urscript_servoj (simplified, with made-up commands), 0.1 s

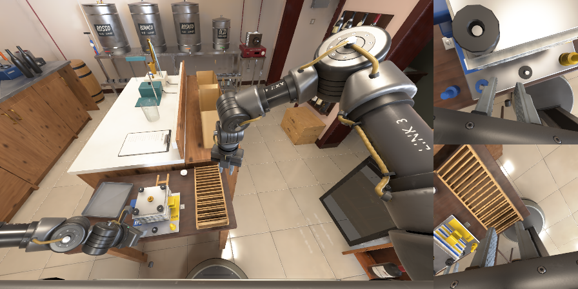R joints 110 2 -119 105 -58 13 26, 465 -37 1121, 0 0 -100, -26 -97 0, 30. L joints 50 67 -114 125 -11 -47 88, 302 338 888, 31 -13 -94, -37 -93 0, 28. Torso joints 919. Base. Head 0 46. Camera 131 0 1616, 70 0 -72, 0 -100 0
right: servoj([1.9177, 0.0305, -2.0752, 1.8273, -1.0118, 0.2195, 0.4624])
right: rq_move(186)
left: servoj([0.8652, 1.1753, -1.9857, 2.1893, -0.2002, -0.8233, 1.5311])
left: rq_move(191)
set_torso([0.919])
set_base([0.000, 0.000, 0.0000])
set_head([0.0012, 0.8000])

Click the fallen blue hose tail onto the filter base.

right: servoj([1.9169, 0.0289, -2.0757, 1.8250, -1.0119, 0.2200, 0.4618])
left: servoj([0.9531, 1.2983, -2.0294, 2.0800, -0.2514, -0.4375, 1.0476])
set_base([0.000, 0.000, 0.0002])
set_head([-0.0003, 0.7999])
